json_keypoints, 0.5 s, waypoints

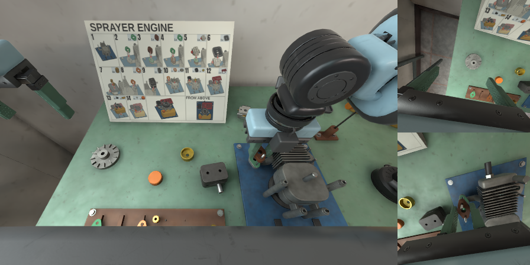R 379 -147 85, 0 -1 -100, -2 -100 1, 28. L 413 320 185, 0 0 -100, 0 -100 0, 110. Base. Head 0 54. Camera 212 0 396, 58 0 -81, 0 -100 0
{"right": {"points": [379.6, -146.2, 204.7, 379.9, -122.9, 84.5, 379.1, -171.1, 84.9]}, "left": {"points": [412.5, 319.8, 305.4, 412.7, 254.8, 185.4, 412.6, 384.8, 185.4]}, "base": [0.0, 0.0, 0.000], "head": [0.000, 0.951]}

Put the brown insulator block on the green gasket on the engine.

{"right": {"points": [379.4, -146.9, 177.6, 379.5, -115.0, 57.7, 379.4, -178.3, 57.5]}, "left": {"points": [413.4, 318.9, 305.7, 413.6, 253.9, 185.8, 413.5, 383.9, 185.7]}, "base": [-0.3, 0.4, 0.000]}
